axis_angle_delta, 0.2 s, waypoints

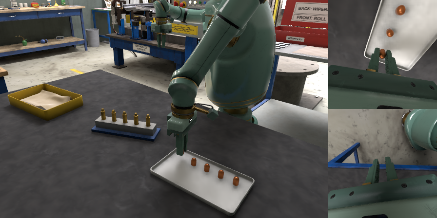R 420 -238 194, 1 0 -100, -94 35 -1, 16. L 239 556 41, 0 2 -100, 35 94 2, 15. Base. Camera 204 1190 486, 13 -89 -44, -99 -14 0

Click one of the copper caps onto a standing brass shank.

right position: 0.0 0.0 0.0
left position: 1.1 -0.5 2.9; rotation: -1.00 -0.05 -0.08 0.1; gripper: 0.0
base: 0.0 0.0 0.0
